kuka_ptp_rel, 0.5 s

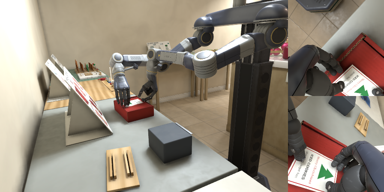R joints 16 66 -37 36 70 -88 -78, 630 -143 72, 1 0 -100, 11 99 1, 30, tips 15 23 125, 21 69 126, 4 68 125, -12 68 122, -28 70 109. L joints -17 72 -72 56 54 -86 -119, 536 -149 81, 76 -13 -63, 63 -6 78, 17, tips 15 -32 124, 23 -62 126, 6 -66 127, -10 -40 66, -22 -39 59. Torso joints 567. Base. Camera 892 770 397, -35 -89 -30, -92 39 -6

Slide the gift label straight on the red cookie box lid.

R: PTP_REL {A1 -0.02, A2 0.01, A3 0.00, A4 -0.05, A5 0.00, A6 0.01, A7 -0.02}
R: GRIP(25.9)
R: SET_thumb({thumb_x 0.0, thumb_y 3.3, thumb_z 0.0})
R: SET_index({index_x 0.0, index_y -1.7, index_z -1.1})
R: SET_middle({middle_x 0.5, middle_y -1.2, middle_z -0.4})
L: PTP_REL {A1 -0.01, A2 -0.20, A3 -0.06, A4 0.59, A5 -0.16, A6 -0.19, A7 0.53}
L: GRIP(15.2)
L: SET_middle({middle_x -0.5, middle_y 3.2, middle_z -1.0})
